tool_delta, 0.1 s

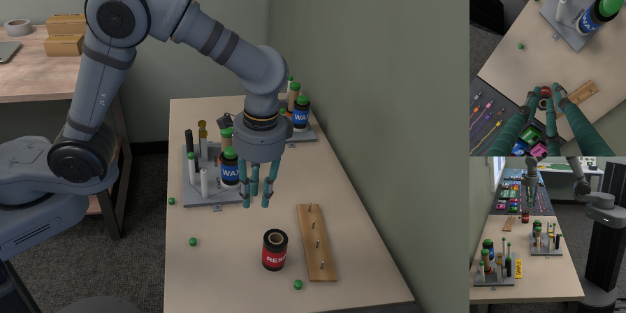R 47 563 563, -1 100 1, -4 -1 100, 31. Base. Camera 718, 0 62 78, 100 0 0

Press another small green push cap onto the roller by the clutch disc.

R468457501500499500500 B500500500
